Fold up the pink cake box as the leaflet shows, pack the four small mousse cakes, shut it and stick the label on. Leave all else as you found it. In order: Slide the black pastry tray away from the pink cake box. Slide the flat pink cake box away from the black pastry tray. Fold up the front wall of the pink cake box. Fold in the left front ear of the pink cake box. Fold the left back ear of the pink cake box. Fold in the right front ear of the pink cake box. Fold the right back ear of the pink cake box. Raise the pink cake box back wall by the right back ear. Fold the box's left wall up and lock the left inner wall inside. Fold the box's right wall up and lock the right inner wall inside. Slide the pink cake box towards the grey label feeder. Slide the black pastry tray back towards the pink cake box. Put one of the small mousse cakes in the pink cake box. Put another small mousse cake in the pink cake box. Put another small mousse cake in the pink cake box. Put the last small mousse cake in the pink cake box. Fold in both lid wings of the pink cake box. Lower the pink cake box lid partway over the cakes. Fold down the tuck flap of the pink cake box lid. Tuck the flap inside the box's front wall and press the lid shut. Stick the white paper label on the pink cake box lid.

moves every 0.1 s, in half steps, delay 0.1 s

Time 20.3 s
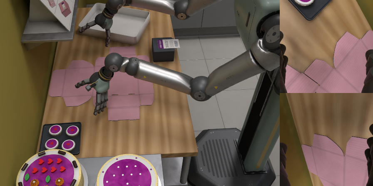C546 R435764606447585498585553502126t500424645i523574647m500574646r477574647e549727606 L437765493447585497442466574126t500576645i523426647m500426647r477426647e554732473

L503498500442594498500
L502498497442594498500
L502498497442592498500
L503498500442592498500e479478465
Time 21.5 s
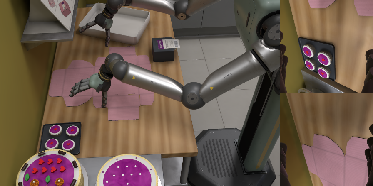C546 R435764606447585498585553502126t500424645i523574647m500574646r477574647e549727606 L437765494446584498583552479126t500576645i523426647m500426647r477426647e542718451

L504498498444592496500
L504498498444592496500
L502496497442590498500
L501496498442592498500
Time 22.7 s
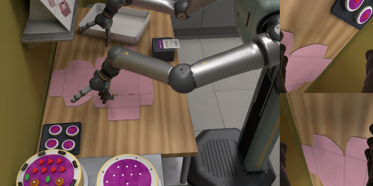C546 R435764606447585498585553502126t500424645i523574647m500574646r477574647e549727606 L437765494447585498423451458126t500576645i523426647m500426647r477426647e530690445

L502496497467554498500
L504498498488518499500
hold
L503498500
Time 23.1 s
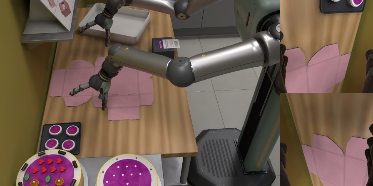C546 R435764606447585498585553502126t500424645i523574647m500574646r477574647e549727606 L437765493447585498415447497126t500576645i523426647m500426647r477426647e529683445

hold
hold
L503498500
L502500501
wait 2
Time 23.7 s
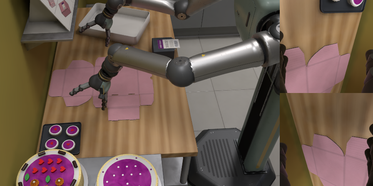C546 R435764606447585498585553502126t500424645i523574647m500574646r477574647e549727606 L437765494447585498415447496126t500576645i523426647m500426647r477426647e529683446

hold
R496522499 L501520498
R489546502 L499544502
R488554503502498501500 L498552503
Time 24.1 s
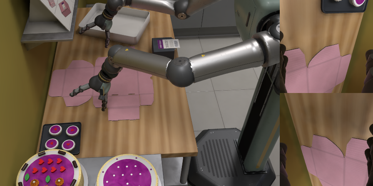C546 R434767606447585498585553502126t500424645i523574647m500574646r477574647e549727606 L437769494447585498415447496126t500576645i523426647m500426647r477426647e529684447

R488550503 L497546500
R494540501 L500536500
R500528500 L503528500
R504522498 L506520499
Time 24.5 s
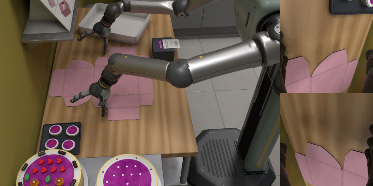C546 R431778607447585498585553503126t500424645i523574647m500574646r477574647e549726608 L436778494447585498415447496126t500576645i523426647m500426647r477426647e529690451

R508516496 L508516499
R516510495 L514510498
R519510494 L518510499500502500500
R516510495m500501500e510514493 L516508499i500498499m500498499
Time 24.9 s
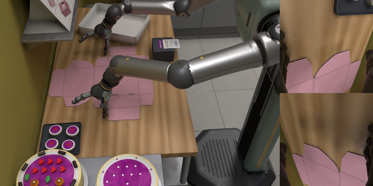C546 R432780606447585498585553504126t500424645i523571648m500573647r477572648e550726608 L437780495447585498415447496126t500576645i523428648m500428648r477429648e530691451

Ri500504498 L511508498i500496498m500496498r500496498
Ri500505498m500503499r500505498
Ri500505498m500504499 Li500495498m500495498r500494497
R506510495i500505498r500506497 L505508496i500494498m500494498r500494497
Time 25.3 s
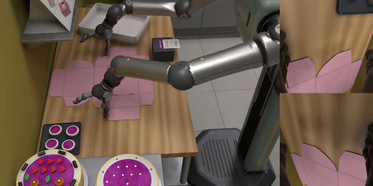C546 R433780606447585499585553504126t500424645i523572647m500571648r477571648e551728607 L438780495447585499415447497126t500576645i523429648m500429648r477429648e530691450

R511510485i500505498m500505498 L507508487i500493497m500494497r500494497
R516510475500502500500i500505498r500505498 L506508477499502502500i500493497m500493497r500494498
R518510469499504502500i500505498m500506497 L507508470i500493497
R517510466499504502500 L505508466499504502500
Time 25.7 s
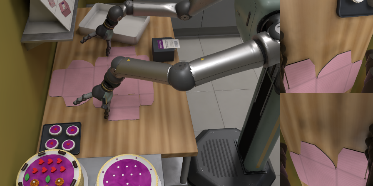C546 R435780604448585499585552503126t500424645i523574646m500572647r477574646e552729607 L439780493447585499415447497126t500576645i523426646m500425646r477425646e530691448

R521510461499506502500m500505498 L501510458499506502500r500498499
R524510453499506502500i500503499 L500510453499506502500r500499500
R525510452499508502500 L500510448499508502500
R525510452497508500500 L499510450499508502500i500499500m500500501r500501501
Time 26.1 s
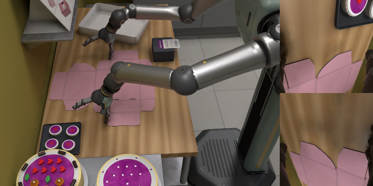C546 R439780596448585501585552500126t500424645i523576646m500576646r477575646e555732605 L438780486448586501414448500126t500576645i523423645m500423645r477423645e531690443

R527510453497508500500i500501500m500502500r500502500 L496510450498508503500m500501501
R527510456499508502500 L496510455498510503500i500501501m500502501r500502500
R529510460500510500500m500501500r500501500 L495510459499510502500i500502501m500503501r500502500
R529512464500510500500r500501500 L496510465499508502500i500502501m500503501r500502500
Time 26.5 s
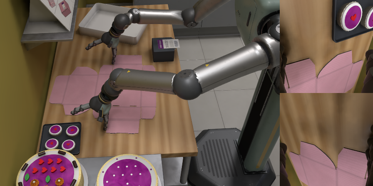C546 R443780588449586504586552495126t500424644i523576646m500575647r477575647e558736602 L437780477449586504414449505126t500576645i523423645m500424646r477425646e533689437

R519510477499506502500i500499500 L498510476i500503501
R508510489m500502498e511510495 L499510487499504504500
Rr500503498 L500508493
R504510495 Li500503501
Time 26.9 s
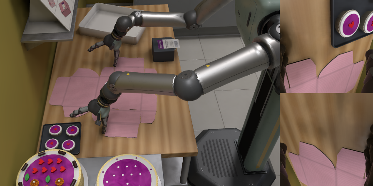C546 R446780585449586505586551493126t500424644i523575646m500574647r477573648e561738600 L437781474450586505414449507126t500576645i523424646m500426647r477426646e533689435

R505510494m500501500 L500508493
R516510485499504502500m500500501 L502510487500504503500i500503502
R530510475499508502500i500500501r500504497 L501510481499508502500
R537510470500510500500i500501500r500504498 L499510474499510502500
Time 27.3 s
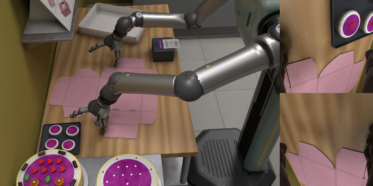C546 R448780583450586505586550491126t500424645i523573647m500572648r477573647e561739599 L437781473450587506414450509126t500576645i523426647m500426647r477426646e533689434

R537510470500510500500m500504498 L499510474500510503500
R536510474500510500500i500504498 L500510476500510503500
R534510480500510500500i500504498m500506497 L502510480499508502500
R532510486498508499500i500505498 L507510483500508500500i500499499
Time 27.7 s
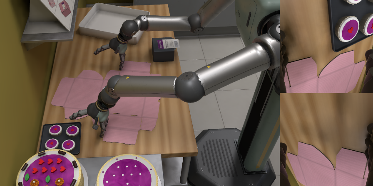C546 R455780578452587509586549486126t500424645i523572648m500572647r477574646e566742598 L437781470452587509414451514126t500576645i523429648m500426647r477427646e534688433

R529510491498506499500i500505498m500505498 L511510488500506500500i500498499
R519510494m500505498r500503499 Li500496498
Ri500506497 Li500495498m500497499r500499500
Ri500507497m500505498 Li500494497
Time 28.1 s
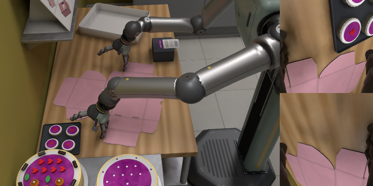C546 R459781577453588510586548483126t500424645i523571648m500573647r477574646e569744597 L437781469453588510414452517126t500576645i523430648m500428647r477427646e534688432

Li500494497
Ri500506498m500506498 Li500494498m500497499 B499500500
Lm500496499r500498500 B492502500
Li500497499 B479505500
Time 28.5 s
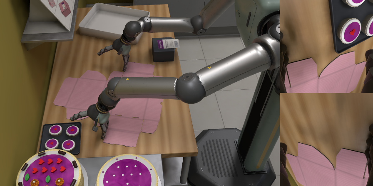C546 R459781576453588510586548483126t500424645i523573647m500573647r477574646e569744597 L438781468453588510414452517126t500576645i523426646m500428647r477427647e534688431

Rr500502500 Lm500495498 B464508500
Ri500508497 Li500495498 B452511500
Ri500508496m500508496 Lm500493497r500495498 B445512500
Ri500508497 Lm500494497r500494498 B445512499
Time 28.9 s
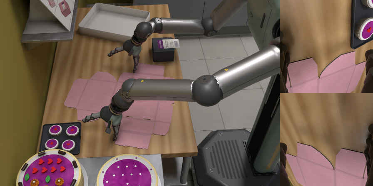C546 R476781573454588510586547482126t500424645i523574647m500574647r477574647e583744594 L454781465453588510414452517126t500576645i523426647m500427647r477429648e548687428

R503510500i500506497 Lr500495498 B449511499
Ri500504498m500502499 Lm500496498r500496498 B459510500
Ri500503498m500497501 Lm500500499 B472507500
Rm500496502r500503498 Lm500502501 B486503500
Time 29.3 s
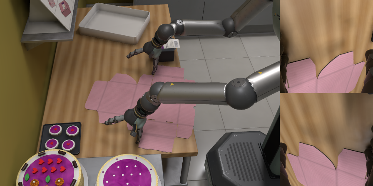C546 R498781569453587510586548482126t500424645i523577645m500579644r477574647e606744590 L476781461452587510415451517126t500576645i523424646m500423645r477426647e570688424

Ri500502499m500496502 Li500498499r500496498
Rm500497502 Li500498499m500501501
Ri500501500r500504498
Ri500498502m500494503 Lm500503501r500499499
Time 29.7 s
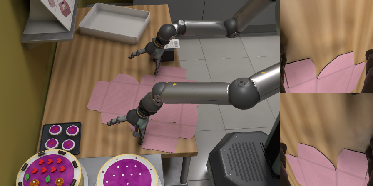C546 R499781569454588510586547482126t500424644i523579644m500578645r477575646e609744589 L477781461453588510414452517126t500576645i523423645m500424646r477423646e574688424

Ri500497502m500493503r500499500 Li500501500
Ri500497501m500493503r500498501 Lr500500499
Ri500497501m500494502r500498501 Li500501500m500503501r500499500
Ri500496501 Lr500500501
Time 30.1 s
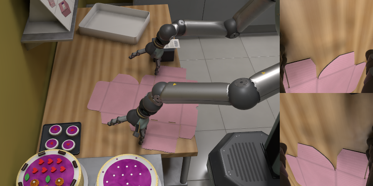C546 R499781568454588510587547482126t500424644i523577645m500574647r477575646e609744588 L478781461453588510414452517126t500576645i523425646m500425646r477424645e574688424

Ri500496502r500499501 Li500501501m500503502r500501501
R500500500500500500500i500496502 L500500500500500500500
R501504498500498500500i500495502m500499500 L512504497500498500500m500499500r500502501
R503506500499494504500m500502499 L526508492499494502500m500499499
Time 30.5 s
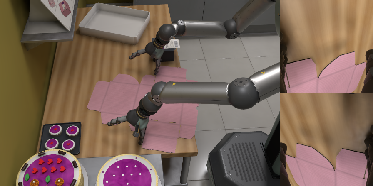C546 R499781568456589510587545482126t500424645i523575646m500570648r477575647e608744587 L478781461454588510413453517126t500576645i523425646m500427648r477425646e573688425

R507508497500490503500m500503499r500498500 L541512488498492499500m500498499
R505510496500488500500m500503499 L547514487498490496500m500497498r500498499
R502512497500488497500 L548514485499488494500m500496498r500496498
R501512496501488496500 L552516486499488494500i500497499r500494498
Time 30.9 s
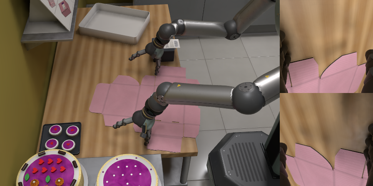C546 R500781567456590506589544488126t500424645i523572647m500572647r477572647e609745586 L485782458456589506411455512126t500576645i523429648m500429647r477431648e576687419

R502514494501486496500i500501500m500503499r500501500 L555516486499486494500i500495498m500496499r500493498
R504514491498486496500m500504499r500502500 L558516485499486494500i500493497m500496499r500493497
R507514490498486496500 L559518486499488494500i500492497r500491496
R508514489501486496500m500505498 L559518486499488494500r500490496
